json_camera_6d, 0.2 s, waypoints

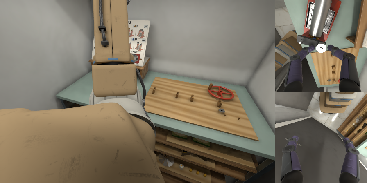R 349 292 -93, 0 81 59, -17 -58 79, 126, tips 0 -74 146, 0 74 147. L -89 -150 666, 1 80 59, 44 -54 72, 36, tips 0 27 146, 0 -26 147. Base. Head 80 36. Camera 479, 0 -81 -59
{"right": {"position": [0.349, 0.292, -0.093], "rotation": [-0.985, 0.101, -0.137, -0.171, -0.584, 0.794], "gripper": 0.126, "thumb": [0.000, -0.074, 0.146], "index": [0.000, 0.074, 0.147]}, "left": {"position": [-0.089, -0.150, 0.666], "rotation": [-0.897, -0.256, 0.361, 0.443, -0.536, 0.718], "gripper": 0.036, "thumb": [0.000, 0.027, 0.146], "index": [0.000, -0.026, 0.147]}, "base": [0.000, 0.000, 0.000], "head": [1.399, 0.632]}

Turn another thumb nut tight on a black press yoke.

{"right": {"position": [0.350, 0.292, -0.093], "rotation": [-0.985, 0.101, -0.138, -0.171, -0.585, 0.793], "gripper": 0.126, "thumb": [0.000, -0.074, 0.146], "index": [0.000, 0.074, 0.147]}, "left": {"position": [-0.089, -0.150, 0.666], "rotation": [-1.000, 0.023, -0.019, -0.029, -0.596, 0.802], "gripper": 0.036, "thumb": [0.000, 0.026, 0.146], "index": [0.000, -0.025, 0.147]}, "base": [0.000, 0.000, 0.000], "head": [1.398, 0.632]}
